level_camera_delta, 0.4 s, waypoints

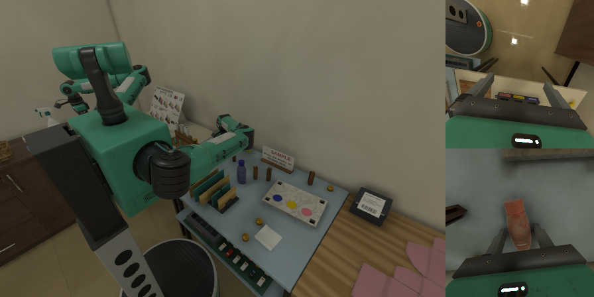R -22 755 1105, 0 100 1, -79 -1 62, 62. L -838 504 1078, 0 100 0, -72 0 69, 110. Base. Camera 772, -3 56 83, 100 6 0

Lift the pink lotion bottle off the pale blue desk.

R500501500500500500497 L500500500500500500500 B500500500
